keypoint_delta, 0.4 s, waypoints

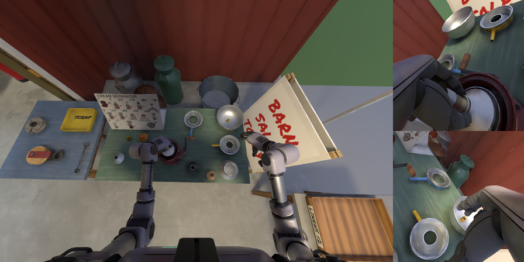R 280 702 184, 0 100 0, -50 0 87, 96, tips 15 -12 123, 26 105 124, 5 106 125, -16 106 122, -40 102 103. L -187 816 200, 0 100 0, -73 0 -69, 26, tips 15 -25 124, 22 -66 126, 5 -67 125, -12 -43 56, -28 -40 51. Base. Head 0 69. Camera 987, 0 93 36, 100 0 0

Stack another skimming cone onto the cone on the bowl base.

Rt500500500i500500500m500500500r500500500 L500501500496500496503500502t500501500i500499500m500499500r500500500l500500500 B500500500 E499500
